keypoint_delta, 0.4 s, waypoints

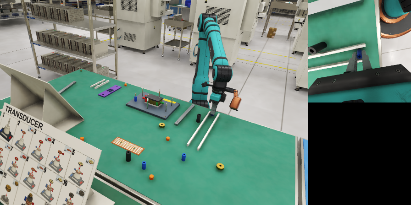R 364 630 1016, 0 100 0, 50 1 87, 15. Camera 1460, 3 50 86, 100 -6 0

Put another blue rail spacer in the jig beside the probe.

R462427509502500518496500485
